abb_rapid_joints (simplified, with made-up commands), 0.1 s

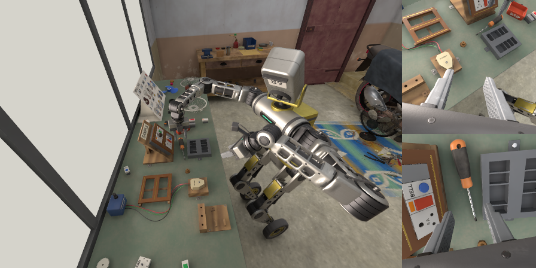R joints 102 39 -100 81 -81 90 -42, 517 -223 122, 0 -3 -100, -99 11 0, 46. L joints 115 66 -85 124 -68 64 4, 392 130 281, 36 -58 -73, -85 -52 0, 46. Torso joints 330. Base. Camera 652 597 808, -23 -74 -63, -94 34 -5
T_ROB_R: MoveAbsJ [102.4,38.8,-100.2,81.3,-81.2,90.4,-41.9], v10, fine, tool0;
T_ROB_R: g_MoveTo 46.0;
T_ROB_L: MoveAbsJ [114.6,66.1,-84.6,124.4,-68.2,63.6,4.0], v10, fine, tool0;
T_ROB_L: g_MoveTo 45.9;
Set_torso [329.6];
Set_base [0.0,0.0,0.0];

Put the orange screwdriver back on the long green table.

Stop;
